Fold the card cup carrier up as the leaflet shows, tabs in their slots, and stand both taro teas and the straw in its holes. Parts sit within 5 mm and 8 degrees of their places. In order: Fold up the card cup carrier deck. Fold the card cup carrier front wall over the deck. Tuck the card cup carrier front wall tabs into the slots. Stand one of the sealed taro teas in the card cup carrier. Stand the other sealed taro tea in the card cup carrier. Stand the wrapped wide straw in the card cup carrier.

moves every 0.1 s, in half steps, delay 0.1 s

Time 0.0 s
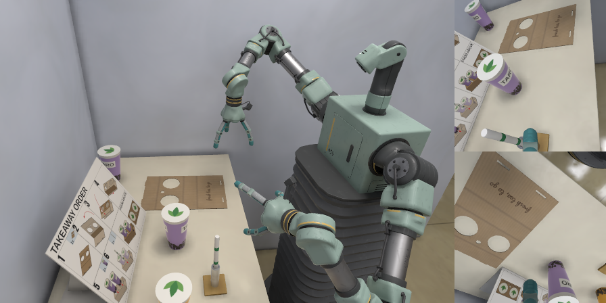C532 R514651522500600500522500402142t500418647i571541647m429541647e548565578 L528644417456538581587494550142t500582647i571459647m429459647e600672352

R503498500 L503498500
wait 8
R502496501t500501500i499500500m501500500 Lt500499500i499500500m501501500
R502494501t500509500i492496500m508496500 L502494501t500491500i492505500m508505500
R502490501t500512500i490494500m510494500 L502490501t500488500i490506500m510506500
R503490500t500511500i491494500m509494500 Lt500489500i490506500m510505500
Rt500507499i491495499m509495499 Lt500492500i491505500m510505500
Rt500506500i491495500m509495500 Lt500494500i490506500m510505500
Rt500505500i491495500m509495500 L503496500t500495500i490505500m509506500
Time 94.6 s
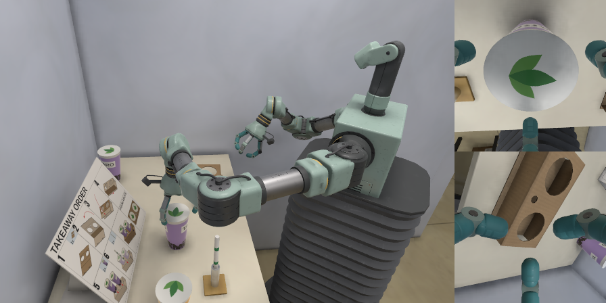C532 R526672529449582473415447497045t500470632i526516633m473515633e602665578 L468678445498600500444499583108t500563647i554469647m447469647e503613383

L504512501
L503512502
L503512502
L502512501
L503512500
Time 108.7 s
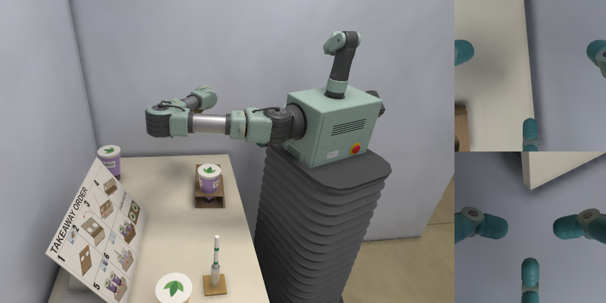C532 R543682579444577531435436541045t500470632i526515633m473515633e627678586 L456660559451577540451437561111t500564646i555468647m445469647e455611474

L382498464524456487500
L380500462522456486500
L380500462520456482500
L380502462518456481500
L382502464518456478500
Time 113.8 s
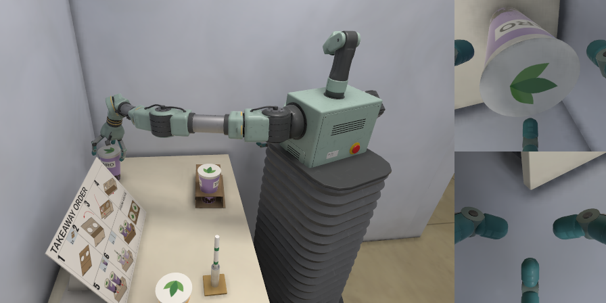C532 R543682579444577531435436541045t500470632i526515633m473515633e628678586 L385682537472595511420483443111t500564646i555468647m445469647e456617486

L504512501
L506512499
L504512498
L504510498
L504510498
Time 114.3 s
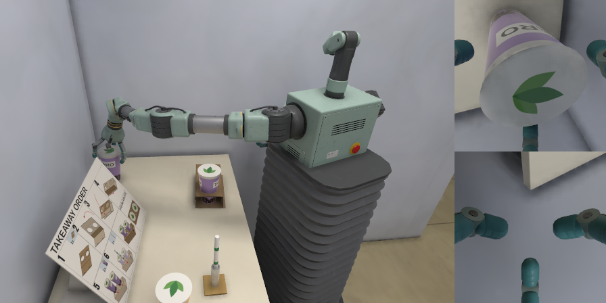C532 R543682579444577531435436541045t500470632i526515633m473515633e628678586 L385685538472595511420483443111t500564646i555468647m445469647e456619486

L504510498
hold
hold
hold
hold
Lt500491500i496503500m504502500
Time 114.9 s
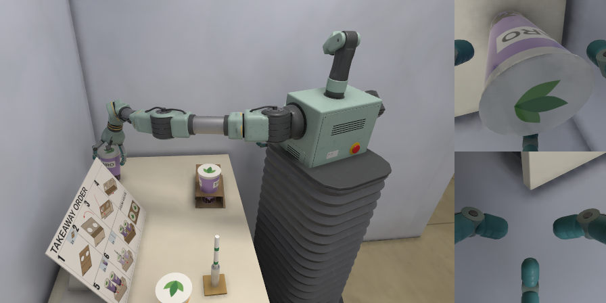C532 R543682579444577531435436541045t500470632i526515633m473515633e628678586 L385687537472595511420483443111t500564646i555468647m445469647e456620487

Lt500485500i490506500m510505500
Li490506500m510506500
Lt500502500i490506500m510506500
Lt500510500i490505500m510506500
Lt500504501i497502500m503502500
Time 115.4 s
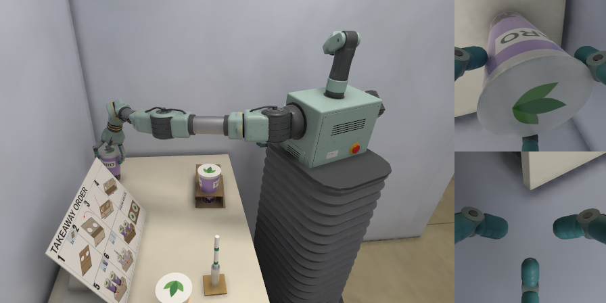C532 R543682579444577531435436541045t500470632i526515633m473515633e628678586 L385687537472595511420483443088t500557647i543475647m458476647e456620487

Lt500491500i489506498m510506498
Lt500482499i480511496m519510496
L506490499t500483498i479512495m520511495
L509474497t500486499i479512495m520512495
L513458495t500489500i478513495m521513495
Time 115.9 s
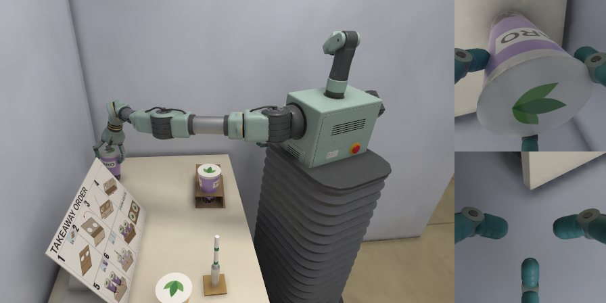C532 R543682579444577531435436541045t500470632i526515633m473515633e628678586 L385686538472595511419483443082t500551646i542476647m459476647e456620487

L524442490
L539436486i479511495
Re497500500 L554436479e496466439
L562444477i479509495
L566454475
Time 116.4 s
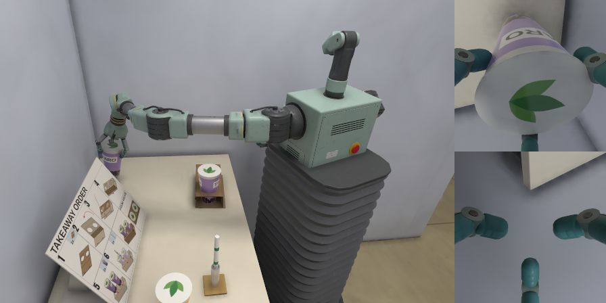C532 R543682579444577531435436541045t500470632i526515633m473515633e628678586 L391676535471595511420482443081t500551646i540477647m459476647e455614475

L562466477
L543476484i479509495m522512494
hold
L512490496
hold
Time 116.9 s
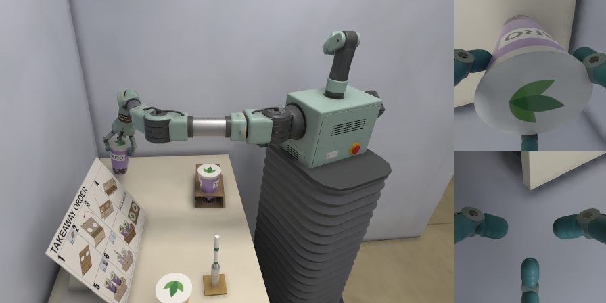C532 R543682579444577531435436541045t500470632i526515633m473515633e628678586 L399673532472595511420483443081t500551647i540476647m460476647e456612467

hold
Li478508495m522511494
L513490499500498500500
L536482501498496499500
L564474503500494497500
L590466504501492496500
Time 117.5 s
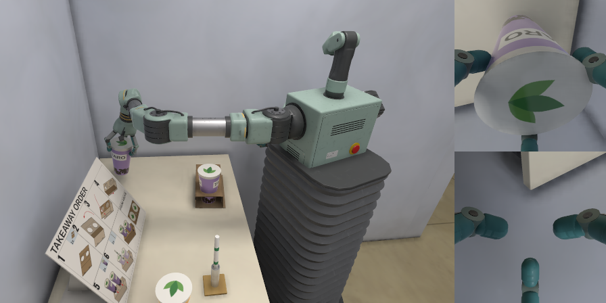C532 R543682579444577531435436541045t500470632i526515633m473515633e628678586 L403672532472596510420483442081t500551647i540476647m459475647e456612466

L607464504501490496500
L620464503499490494500
L627466506499490494500i477508495m523511494
L633470505499490494500
L635472506499488494500
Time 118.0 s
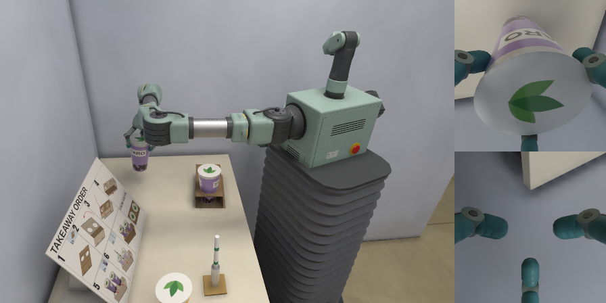C532 R543682579444577531435436541045t500470632i526515633m473515633e628678586 L425666534475596508424486437081t500550647i540475647m459475647e457610460

L637474506499488494500i477507495m523510495
L639476507499490492500
L639476507499490492500e498480520
L639480507499490492500
L639482507499490494500
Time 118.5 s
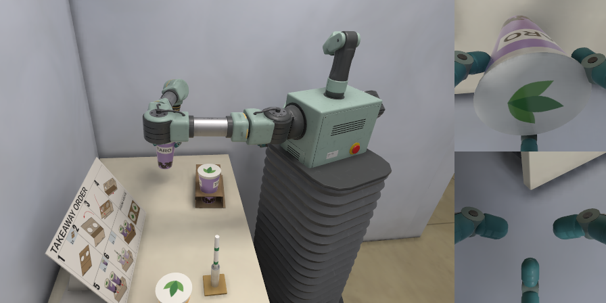C532 R543682579444577531435436541045t500470632i526515633m473515633e627678586 L451663535479597506428489431081t500550647i539474647m459475647e456607461

L637484506499490494500
L636488505499488494500
L631490504499488492500
L624496504499488492500
L614500504499488492500t500493500m524509495
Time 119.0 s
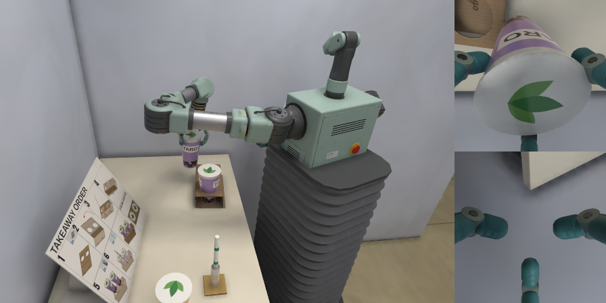C532 R543682579444577531435436541045t500470632i526515633m473515633e627678586 L477662536482598504433491426081t500550647i539474647m459475647e456603471

L600506504499486492500
L581510503499486492500
L553508501
hold
hold
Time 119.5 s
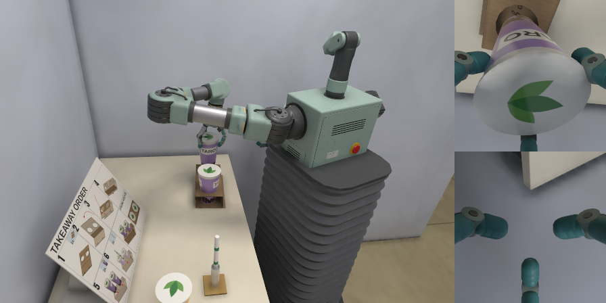C532 R543682579444577531435436541045t500470632i526515633m473515633e627678585 L491664537486599502439493421081t500550647i539474647m459474647e456601481

Li476507494m525510494
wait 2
Lm524509495
hold
L503494500
L502494501
hold
Lt499494499m525509494
hold
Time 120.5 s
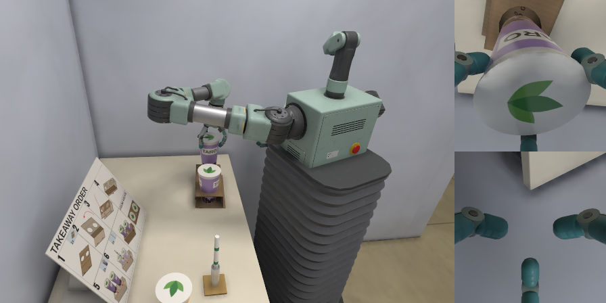C532 R543682579444577531435436541045t500470632i526515633m473515633e627678585 L491664537487599502439494421081t500550647i539474647m459474647e456601481

hold
L508510496500500503500t499495500m526509494
L510528492501500506500t499495500
L510550492t499495500
L506562495
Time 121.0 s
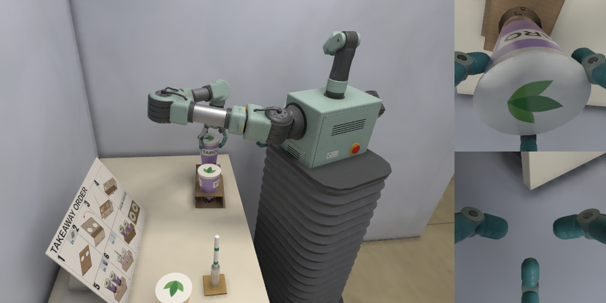C532 R543682579444577531435436541045t500470632i526515633m473515633e627678585 L492667537485599502439493421081t500550646i539474647m459474647e456603482

L504570498t499495500
L504570498t499495500
L504560498t499495500
L504546498t499494500i477507495
L504530498t499494500
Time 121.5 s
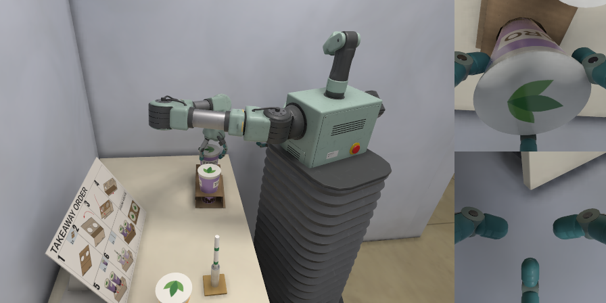C532 R543682579444577531435436541045t500470632i526515633m473515633e627678585 L492681537484599502439492421081t500550647i539474647m460474647e456612484

L504518498t499495500
L503508500t499495500
Lt499495500
Lt499495500
Lt499495500
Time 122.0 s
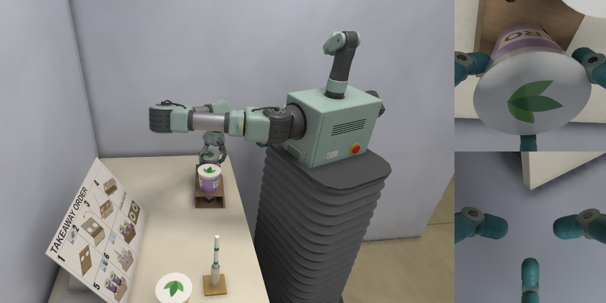C532 R543682579444576531435436541045t500470632i526515633m473515633e627678585 L492685537484599503439492421081t500550647i539474647m460474647e456613484

Lt499495500m526509494
Lt499495500
L504498498t499496500i483506497m520508496
Lt500499500i494502499m507502499
L504500498t500501500i501500500m499500500
Lt500502500i502499500m498499500
Lt500503500i502498500m498499500
Lt500504500i503498500m497498500
Lt500510500i510495500m490495500
Lt500507500i510497500m491497500
